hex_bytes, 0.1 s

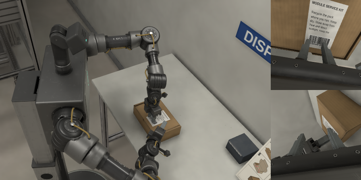R 182 1228 948, 38 27 88, -31 94 -16, 60. L 137 1287 1062, 1 100 1, 45 0 -89, 31. Base. Camera 2260, 3 71 70, 100 -4 0

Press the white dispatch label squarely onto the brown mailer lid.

80080080080080080073B7C579B719800800800921800800800
